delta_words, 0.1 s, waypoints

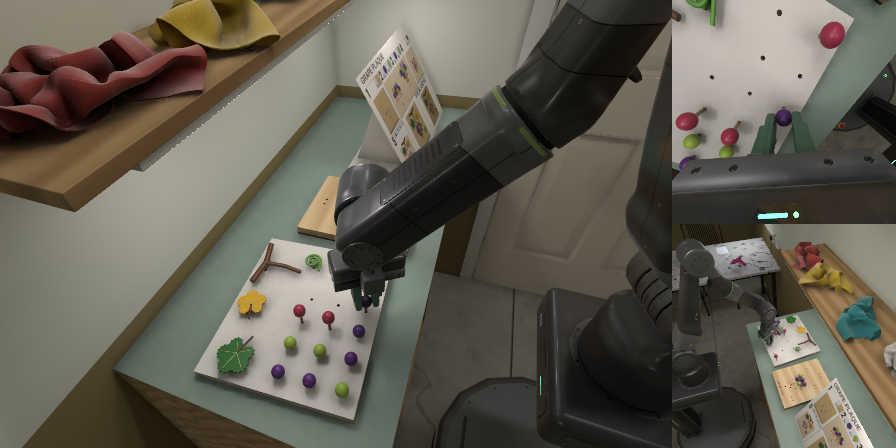R 19 525 359, 0 100 0, 97 0 23, 19. Base. Camera 583, -4 69 72, 100 6 0

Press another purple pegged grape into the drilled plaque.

R up 40 away 10 tipaway 0 close 19 B501500500
